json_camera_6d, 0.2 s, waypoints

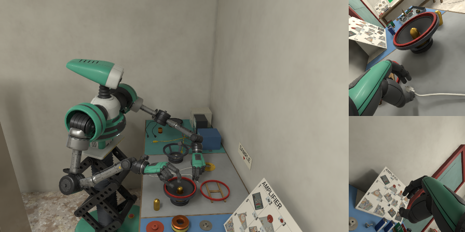R 3 284 1009, 67 74 -8, 66 -65 -38, 29, tips 15 25 124, 23 68 125, 6 69 126, -10 40 66, -21 39 59. L 115 353 1371, -7 94 32, -10 -33 94, 26, tips 14 -25 124, 23 -67 125, 5 -67 125, -10 -41 59, -22 -40 54. Base. Camera 886, 2 -92 -38
{"right": {"position": [0.003, 0.284, 1.009], "rotation": [0.332, -0.200, 0.922, 0.661, -0.648, -0.379], "gripper": 0.029, "thumb": [0.015, 0.025, 0.124], "index": [0.023, 0.068, 0.125], "middle": [0.006, 0.069, 0.126], "ring": [-0.010, 0.040, 0.066], "little": [-0.021, 0.039, 0.059]}, "left": {"position": [0.115, 0.353, 1.371], "rotation": [-0.993, -0.037, -0.115, -0.096, -0.330, 0.939], "gripper": 0.026, "thumb": [0.014, -0.025, 0.124], "index": [0.023, -0.067, 0.125], "middle": [0.005, -0.067, 0.125], "ring": [-0.010, -0.041, 0.059], "little": [-0.022, -0.040, 0.054]}, "base": [0.000, 0.000, 0.000]}

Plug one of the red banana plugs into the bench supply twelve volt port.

{"right": {"position": [0.003, 0.284, 1.009], "rotation": [0.332, -0.200, 0.922, 0.661, -0.648, -0.379], "gripper": 0.029, "thumb": [0.015, 0.025, 0.124], "index": [0.023, 0.069, 0.125], "middle": [0.006, 0.069, 0.126], "ring": [-0.010, 0.040, 0.066], "little": [-0.021, 0.039, 0.060]}, "left": {"position": [0.116, 0.336, 1.364], "rotation": [-0.982, -0.043, -0.182, -0.163, -0.275, 0.947], "gripper": 0.029, "thumb": [0.015, -0.024, 0.124], "index": [0.024, -0.068, 0.125], "middle": [0.006, -0.069, 0.125], "ring": [-0.010, -0.041, 0.064], "little": [-0.021, -0.039, 0.057]}, "base": [0.000, 0.000, 0.000]}
